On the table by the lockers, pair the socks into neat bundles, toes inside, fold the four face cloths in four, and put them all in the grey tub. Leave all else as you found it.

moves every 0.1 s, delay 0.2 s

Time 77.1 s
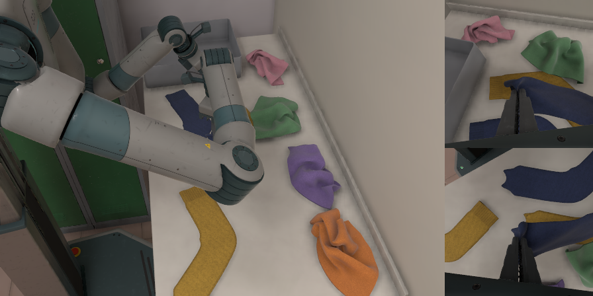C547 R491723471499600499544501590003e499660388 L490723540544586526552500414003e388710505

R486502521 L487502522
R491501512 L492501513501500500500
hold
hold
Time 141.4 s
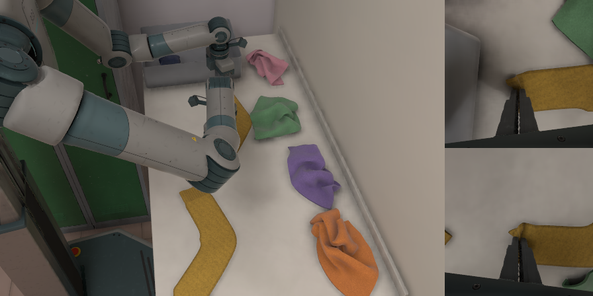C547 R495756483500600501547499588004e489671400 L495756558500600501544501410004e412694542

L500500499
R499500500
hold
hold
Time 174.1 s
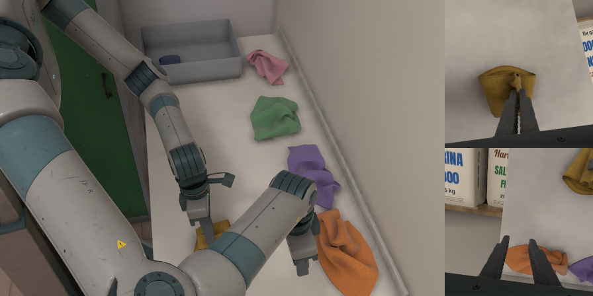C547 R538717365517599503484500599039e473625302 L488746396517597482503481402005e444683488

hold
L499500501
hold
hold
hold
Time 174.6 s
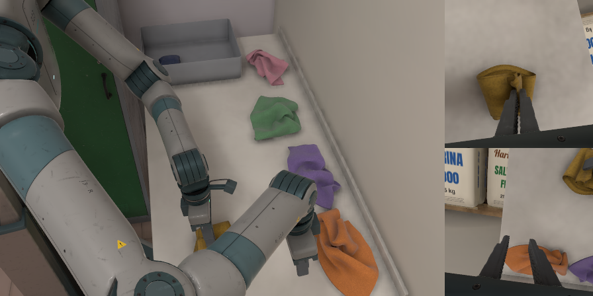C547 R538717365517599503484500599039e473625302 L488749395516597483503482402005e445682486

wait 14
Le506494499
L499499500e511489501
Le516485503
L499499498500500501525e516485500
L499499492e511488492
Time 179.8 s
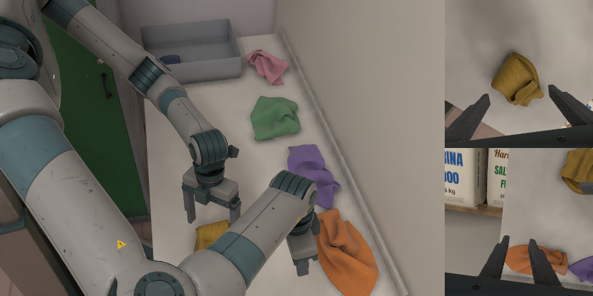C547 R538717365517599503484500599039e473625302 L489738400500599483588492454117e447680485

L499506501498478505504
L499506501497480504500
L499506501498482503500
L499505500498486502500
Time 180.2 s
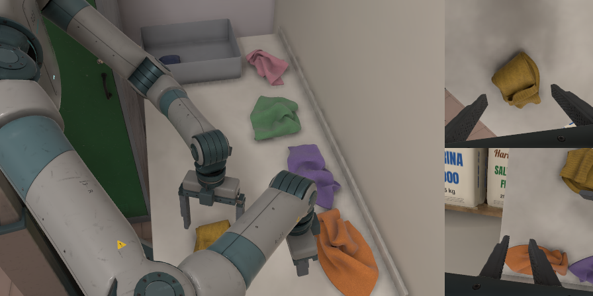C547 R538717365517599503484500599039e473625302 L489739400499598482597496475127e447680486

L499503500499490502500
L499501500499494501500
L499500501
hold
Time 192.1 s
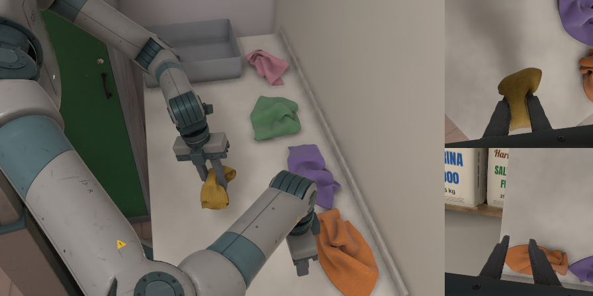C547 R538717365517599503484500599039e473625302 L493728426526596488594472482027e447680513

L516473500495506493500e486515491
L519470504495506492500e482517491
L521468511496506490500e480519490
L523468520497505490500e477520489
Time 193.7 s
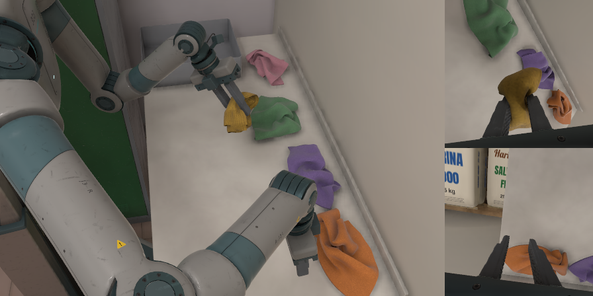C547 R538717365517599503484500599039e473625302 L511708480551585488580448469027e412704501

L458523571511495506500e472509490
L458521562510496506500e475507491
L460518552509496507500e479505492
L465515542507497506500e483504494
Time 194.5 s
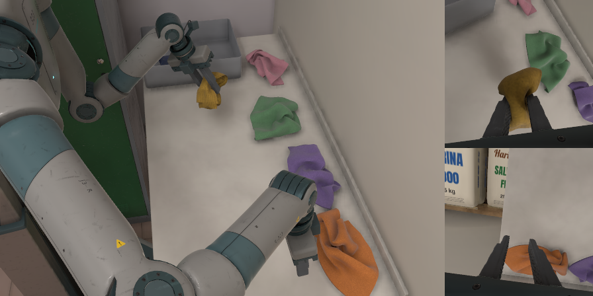C547 R538717365517599503484500599039e473625302 L489721520542591509587463467027e394709496

hold
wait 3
L500499505
L501497514502499499500e506499502
L503494527504497499500e510498504
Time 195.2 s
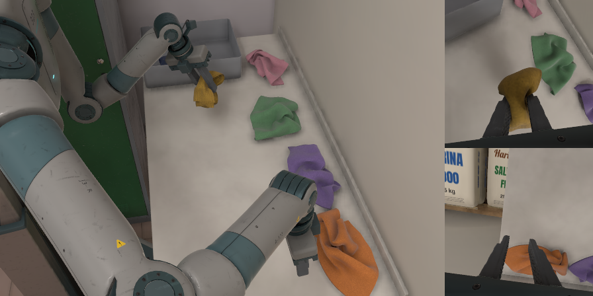C547 R538717365517599503484500599039e473625302 L487722522540591511588465467027e393709495

L504491542505495498500e514497505
L504488556507493498500e520495508
L502486570509491499500e524494510
L498484581510490499500e527492512
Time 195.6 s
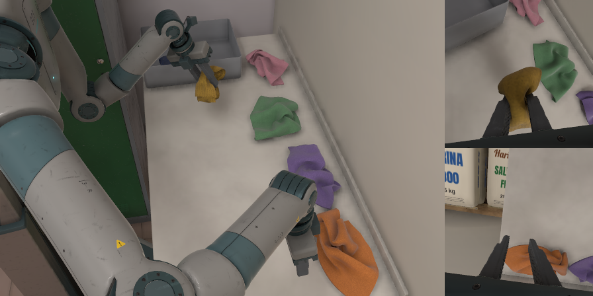C547 R538717365517599503484500599039e473625302 L488720529541590514588465468027e395709496

L493481589511489500500e531491514
L486480595511487501500e533489515
L478481598511486502500e535487515
L470482598510486503500e536485516
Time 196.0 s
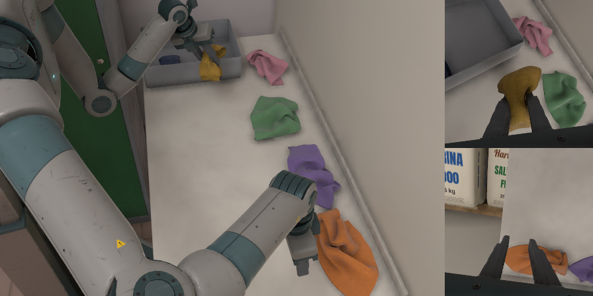C547 R538717365517599503484500599039e473625302 L490716554540588527591467474026e404706500

L461486594509486505500e536484515
L454490588507486506500e536482515
L449495579505487507500e536481514
L446500569503487507500e535480514
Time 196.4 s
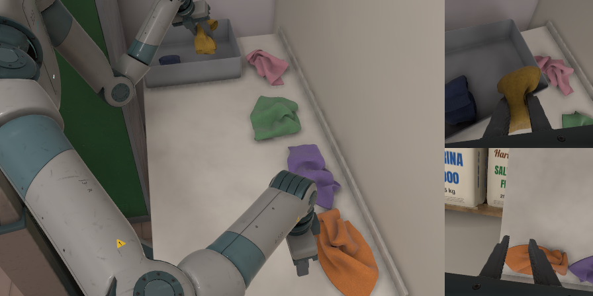C547 R538717365517599503484500599039e473625302 L483710586532585542595472484026e415702505

L446505558501489508500e533480513
L447510546499490508500e530480511
L450513536498492508500e528480510
L455516526496493507500e525482509
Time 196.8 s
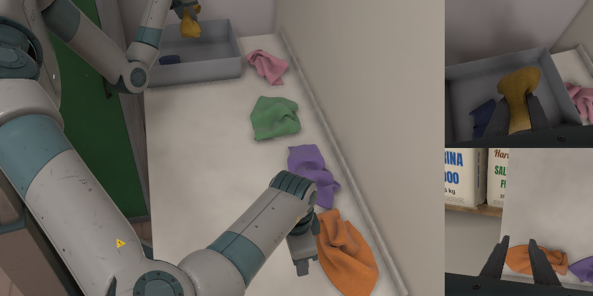C547 R538717365517599503484500599039e473625302 L467709610520585549598479497026e427696510

L461517519496495507500e522483508
L468516513496496506500e519485506
L475514508496497505500e515487505
L481511504497498503500e512490504
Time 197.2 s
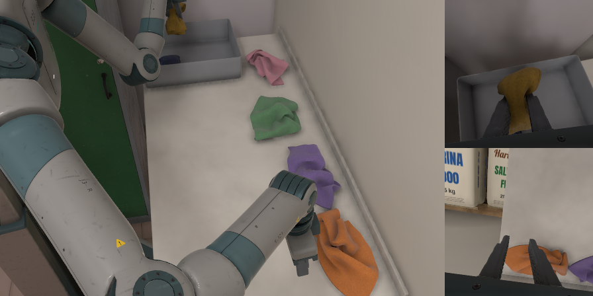C547 R538717365517599503484500599039e473625302 L452714621509588547599487505026e435690513

L487508502497498502500e508493502
L492504501e505496501
hold
hold
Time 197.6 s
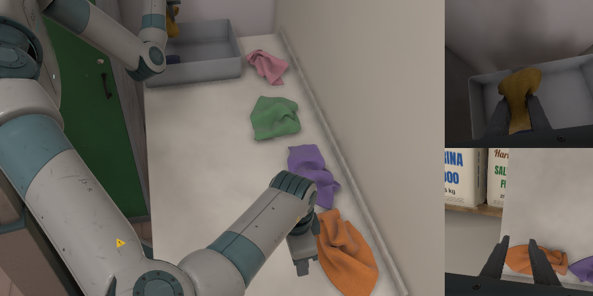C547 R538717365517599503484500599039e472625302 L446719623504590543599491508026e439687514

hold
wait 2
L498509501496499500500
L498520501491498500500
L497534502486497501500
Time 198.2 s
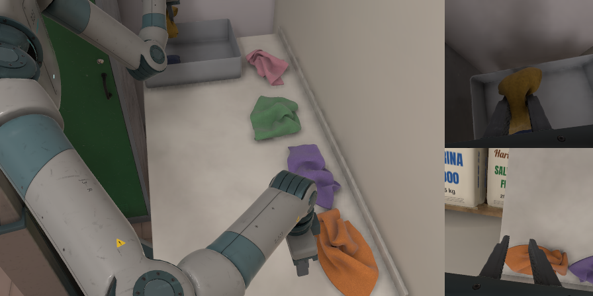C547 R538717365517599503484500599039e473625302 L445719623503590543599492509026e440686515

L496546503482496501500
L496552503480497501500
L496554503481498500500
L495551502484499500500
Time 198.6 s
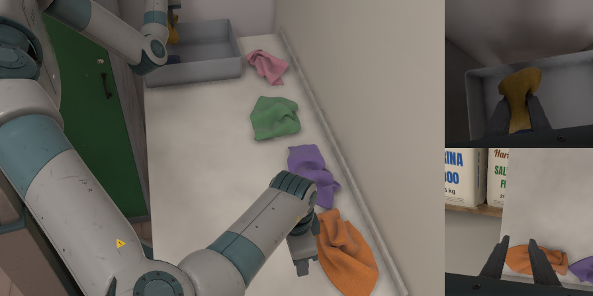C547 R538717365517599503484500599039e473625302 L445729624501595531599495513026e439685521

L495545502487499500500
L496536502490499500500
L497526502
L498516501496500499500
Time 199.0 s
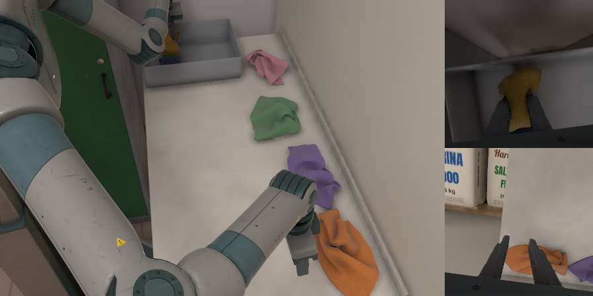C547 R538717365517599503484500599039e473625302 L443746625499599511599499515026e436683533

hold
hold
hold
hold
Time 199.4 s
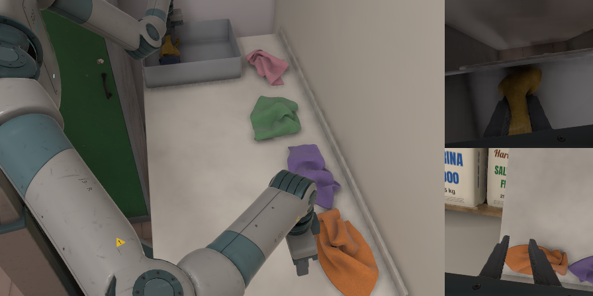C547 R538717365517599503484500599039e472625302 L443753625499600505599500516026e434683538

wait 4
L499500499500500500530
hold
hold
hold
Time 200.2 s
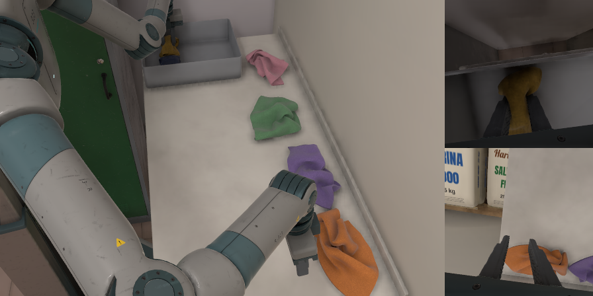C547 R538717365517599503484500599039e473625302 L443753625499600505599500516041e434683538

L499500501500500500527
hold
hold
hold
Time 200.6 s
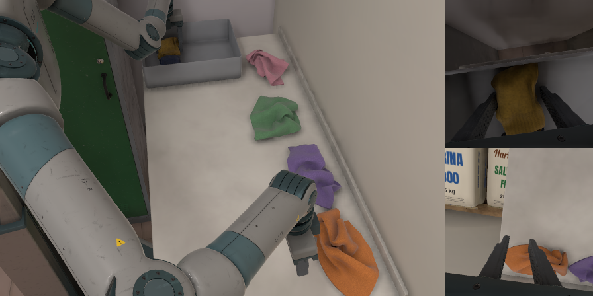C547 R538717365517599503484500599039e473625302 L443753625499600505599500516083e434683538

L499499500500500500528
hold
hold
hold
hold
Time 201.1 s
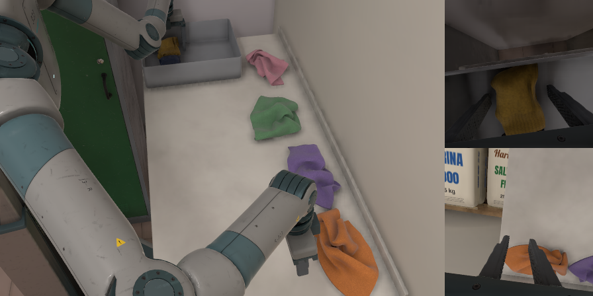C547 R538717365517599503484500599039e473625302 L443753625499600505599500516111e434683538

hold
L499490500501500500500
L499479500502500500500
L500464500503500500500
L502454499504500500496
L505448497505501499500
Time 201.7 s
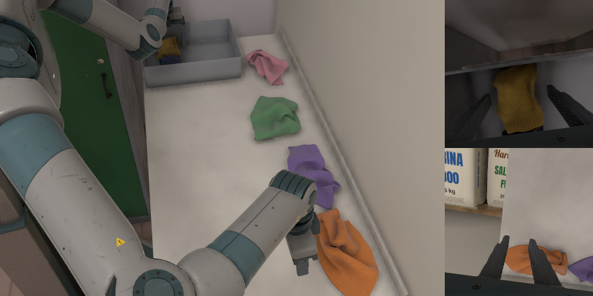C547 R538717365517599503484500599039e473625302 L443749625499600506599500516111e434683537

L508446493505502498496
L513447487506503496500
L517449481507504494500
L520454478507505492500
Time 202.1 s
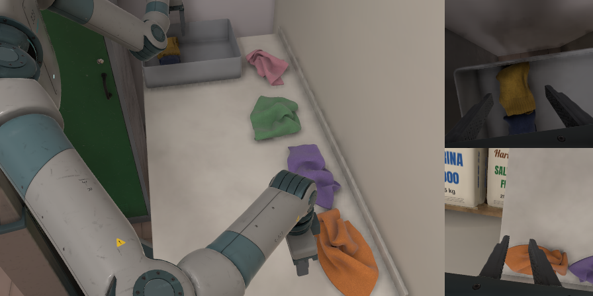C547 R538717365517599503484500599039e473625302 L445733624501599512599497514103e439681533

L520460477506506492496e519493472
L518469479505505492500
L514478483504504494500
L508487490
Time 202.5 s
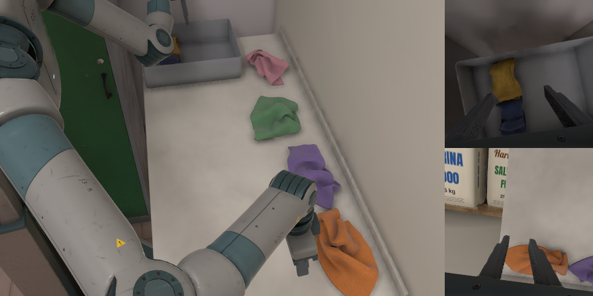C547 R538717365517599503484500599039e473625302 L452717616512597520599487507099e446679522

L503493496501501498500
hold
hold
hold
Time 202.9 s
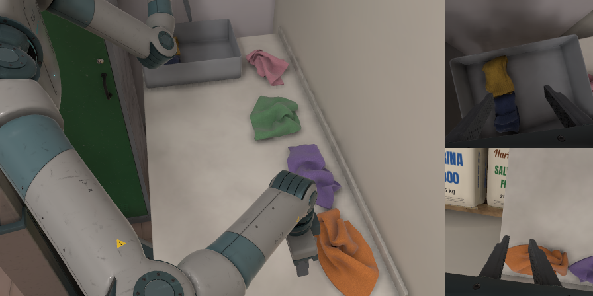C547 R538717365517599503484500599039e473625302 L454713613515596522598483505099e447678519

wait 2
L503498501501502500500
L509495501502506500500e497504499
L518492501504511500500e493507498
L526489499506516500500e490510497
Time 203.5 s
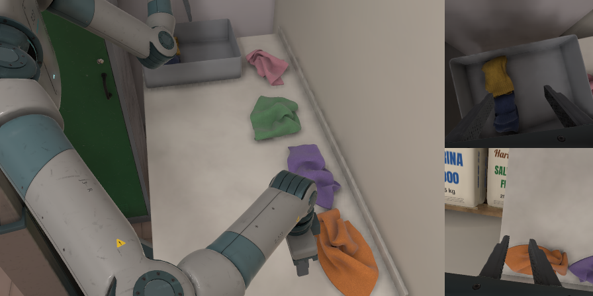C547 R538717365517599503484500599039e473625302 L455713613516596522598483505099e447678519

L535487495508520501500e488512495
L544486489509525501500e486515494
L552486481510529501500e484517493
L557489472510533501500e481518492
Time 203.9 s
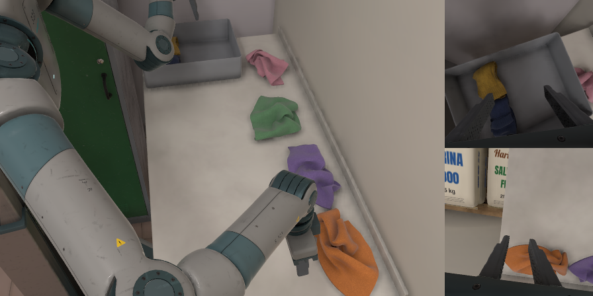C547 R538717365517599503484500599039e472625302 L465709612519595526598484485099e443682518

L560493461509536501500e480518491
L560498451508537502500e478518490
L557504442507538502500e478518490
L551509435505538503500e478518490
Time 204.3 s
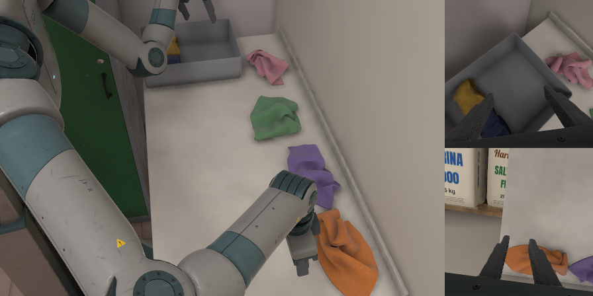C547 R538717365517599503484500599039e473625302 L483706602527592528585490449099e437688515

L544513431503536503500e479516490
L536515432502533503500e480514491
L528516436501529503500e482512492
L520515445500525502500e485510493
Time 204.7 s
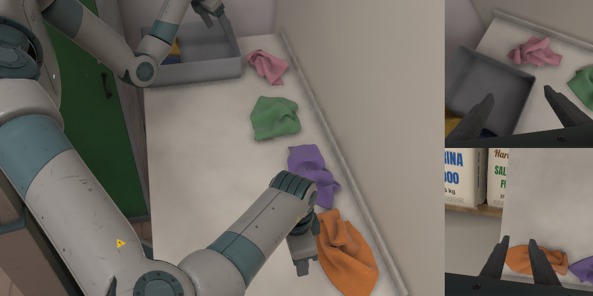C547 R538717365517599503484500599039e473625302 L498708583533592522561497421099e431693512

L513512456500519502500e489508495
L507508470500513501500e493505497
L503504484
L500501494499503500500
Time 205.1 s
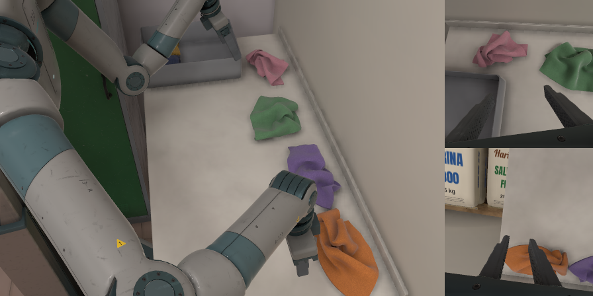C547 R538717365517599503484500599039e473625302 L506714562535593513533501406099e425697509

L499500498
hold
hold
hold
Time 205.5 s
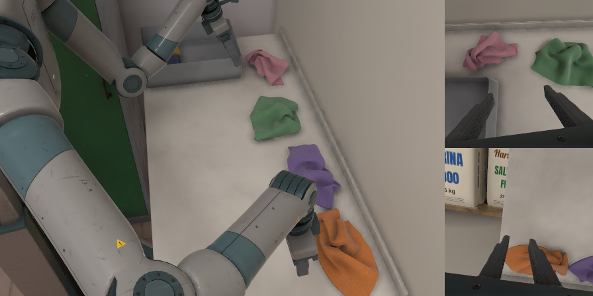C547 R538717365517599503484500599039e473625302 L507714559535593511530500404099e425697509

L502499499501502500500
L507500495504506500500
L514501489507512500500
L520503482511518499500
L527504474514524499500
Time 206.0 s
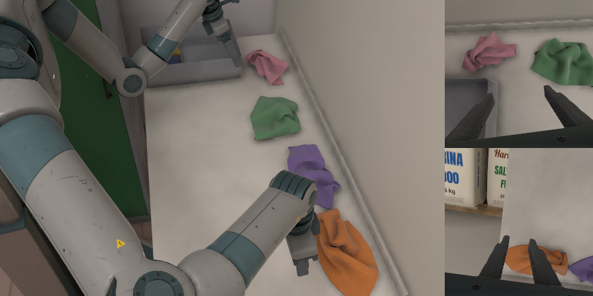C547 R538717365517599503484500599039e473625302 L508714558536593512527502404099e425697509

L533506464517529500500e495503495
L537508455520533500500e495503493
L538511445522537500500e493504492
L537514437523541499500e490506493
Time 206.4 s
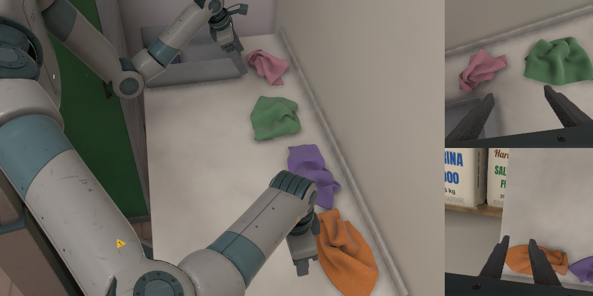C547 R538717365517599503484500599039e473625302 L516716551539591516503516401099e423698509

L534516429523543499500e489506494
L530519423523544499500e489506494
L524521419522543499500e488506494
L517523419521541498500e488506495
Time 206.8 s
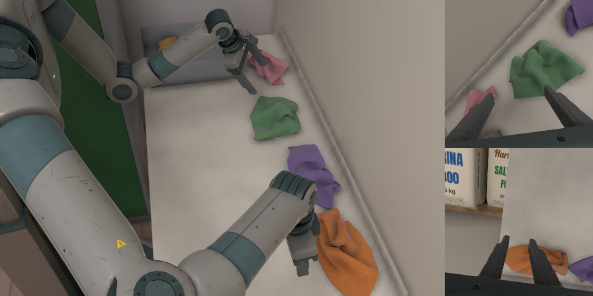C547 R538717365517599503484500599039e473625302 L530721527549585520457543421099e419700506

L511522422519538498500e489506495
L505521428517535498500e490505496
L501519437514530498500
L498516449511524498500
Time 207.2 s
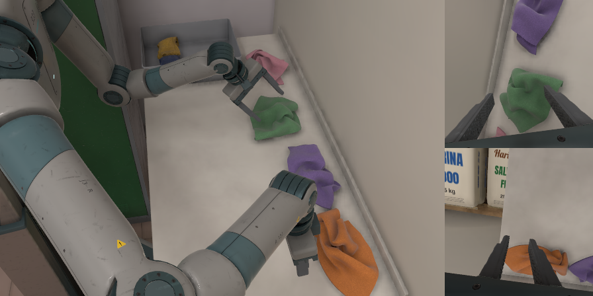C547 R538717365517599503484500599039e473625302 L535728504558580516432558455099e416702505

L497512463508517498500
L497507478504511499500
L498503489
hold
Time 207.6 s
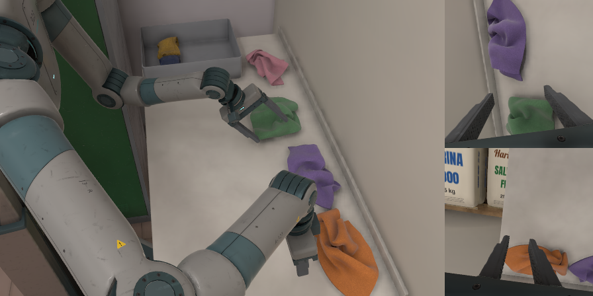C547 R538717365517599503484500599039e473625302 L535734485563577510424564486099e413703504

hold
hold
hold
hold
L498498501
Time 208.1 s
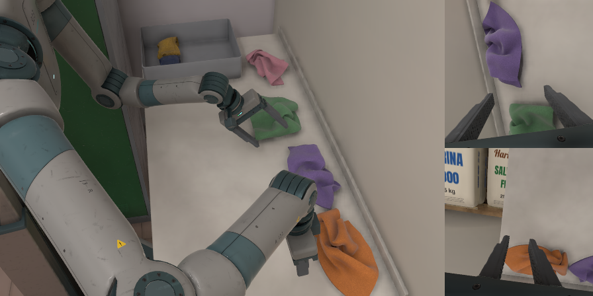C547 R538717365517599503484500599039e473625302 L534735483564577508424564491099e413703504

hold
L498498501
L499498501
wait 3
R501501506499496499500 L499499501500500500497
R504503513498492499500 L499499501500500500491
R508506524496486499500
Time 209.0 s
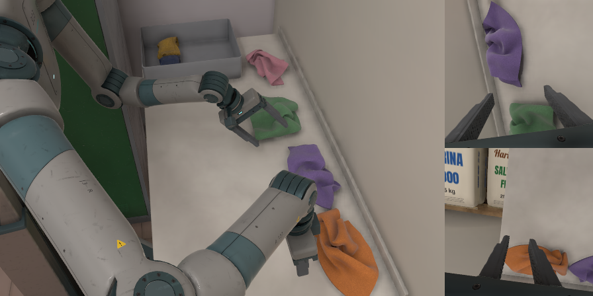C547 R538717365517599503484500599039e473626302 L534734483564577508424564491099e413703504

R511508531495482499500e524511526 L499499501500500500494
R513510537494479498500e527512531
R514511538494478498500 L499499500500500500493
R514511538494478498500 L498499500
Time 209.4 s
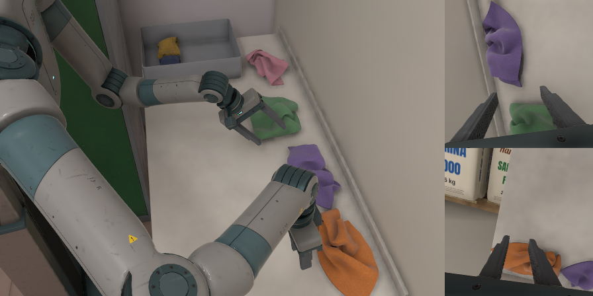C547 R541719373517598502468504595039e480629309 L534734483564577508424564491084e413703504

R514511538494478498500 L498499500500500500494
R513511538494478498500
R514511539494478498500 L499499501500500499494
R514511538494478498500
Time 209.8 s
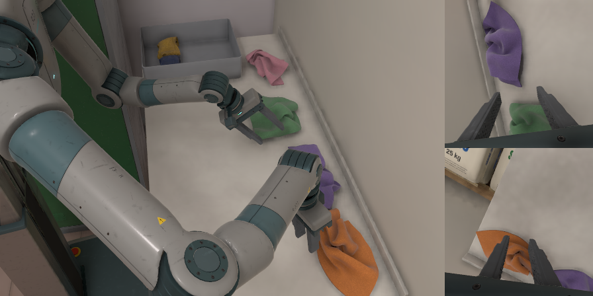C547 R546723383518598500448510585039e486632317 L534734483563577508424564491071e413703504

R514511538494478498500 L499499501500500500494
R514511538494477498500
R513511539495477498497 L498498500500500500494
R513511539495478498500e518505540 L498499500
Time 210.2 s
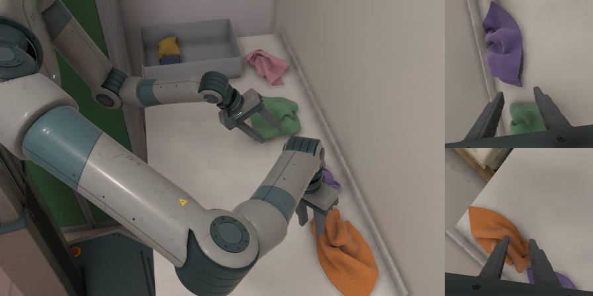C547 R552727395520598498429516568039e493636329 L534734483564577508424564491059e413703504

R514510539495478498500 L498499500500500500493
R514510538494478498500
R514510537494478498500 L499499501500500500496
R513510535494479498500
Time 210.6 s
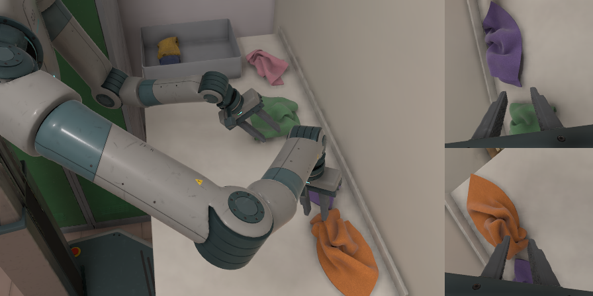C547 R558732410522597497413521544036e501638344 L534734483564577508424564491046e413703504

R512508532495482498500
R508507525496485498500
R506504518497489499500
R503502511
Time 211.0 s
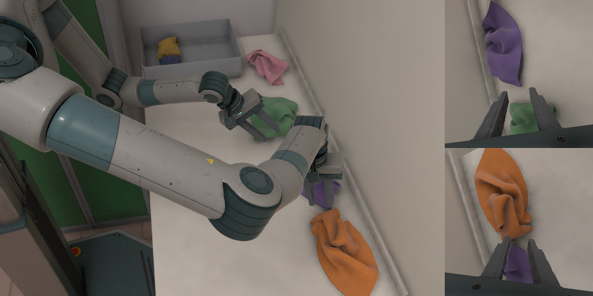C547 R562735420524597496406524523036e504640354 L534734483564577508424564491042e413703504

R501500506500497499500 L499499500500500500497
hold
hold
R498499501500500500500
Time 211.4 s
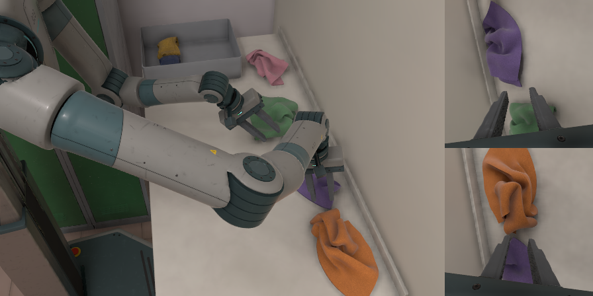C547 R564737424525597496404526513036e505641359 L534734483564577508424564491041e413703504

hold
hold
hold
R500498501500497501500 L500500500500501498500
